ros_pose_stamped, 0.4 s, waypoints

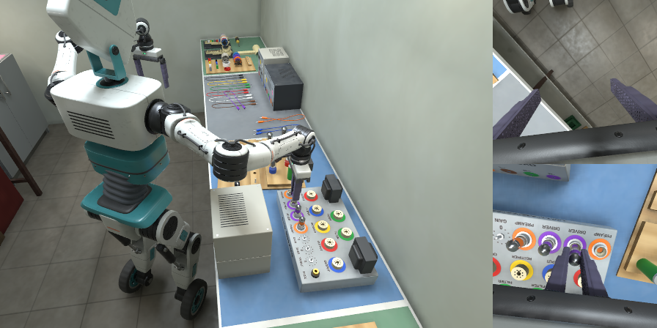R 156 -629 116, 0 0 -100, 88 47 0, 19. L 479 177 283, 0 0 -100, 0 100 0, 128. Base. Camera -626 -763 916, 71 29 -64, 38 -93 -1
right_pose: {position: {x: 0.1564, y: -0.6291, z: 0.1162}, orientation: {x: -0.514, y: -0.858, z: 0.000, w: 0.000}}
right_gripper: {position: 0.0194}
left_pose: {position: {x: 0.4795, y: 0.1766, z: 0.2826}, orientation: {x: 0.000, y: 1.000, z: 0.000, w: 0.000}}
left_gripper: {position: 0.1280}
base: {forward: 0.0000, left: 0.0000, turn_left: 0.000}

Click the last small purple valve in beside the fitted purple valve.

right_pose: {position: {x: 0.1566, y: -0.6279, z: 0.1125}, orientation: {x: -0.515, y: -0.857, z: 0.000, w: 0.000}}
right_gripper: {position: 0.0004}
left_pose: {position: {x: 0.4794, y: 0.1768, z: 0.2827}, orientation: {x: 0.000, y: 1.000, z: 0.000, w: 0.000}}
